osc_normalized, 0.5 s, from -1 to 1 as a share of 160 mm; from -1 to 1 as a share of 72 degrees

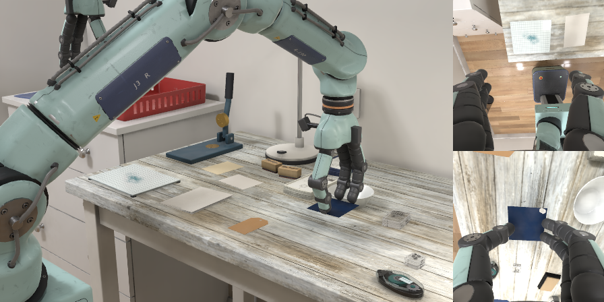R 716 -318 80, 3 1 -100, 100 5 3, 51, tips 0 -39 177, 15 35 178, -15 35 178. L 551 279 312, 0 0 -100, 0 -100 0, 152, tips 0 92 177, 15 -91 178, -15 -91 178. Camera -270 -1012 538, 67 68 -29, 71 -71 -3

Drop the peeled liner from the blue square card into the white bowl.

[0.415, 0.068, -0.008, 0.015, -0.055, 0.022, 0.35, 0.000, 0.000, 0.000, 0.000, 0.000, 0.000, 0.000, 0.000, 0.000, 0.000, 0.000, 0.000, 0.000, 0.000, 0.000, -1.00, 0.000, 0.000, 0.000, 0.000, 0.000, 0.000, 0.000, 0.000, 0.000]
